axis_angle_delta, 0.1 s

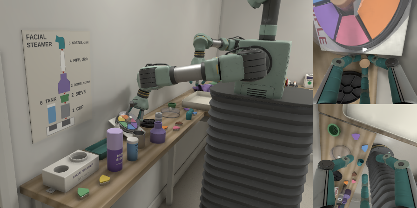R 404 -315 199, 0 0 -100, -98 19 0, 62, tips 0 -39 146, 34 19 146, -34 19 146. L 596 75 22, 22 18 -96, 82 50 28, 21, tips 0 17 146, 17 -10 147, -17 -10 147. Base. Camera -87 1177 502, 43 -86 -28, -89 -46 4

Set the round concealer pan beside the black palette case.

right position: 0.0 0.0 0.0; gripper: 6.2; thumb: 0.0 0.0 0.0; index: 0.0 0.0 0.0; middle: 0.0 0.0 0.0
left position: 0.0 0.0 0.3; gripper: 0.7; thumb: 0.0 -0.5 -0.2; index: -0.8 0.5 -0.4; middle: 0.8 0.5 -0.4
base: 0.0 0.0 0.0
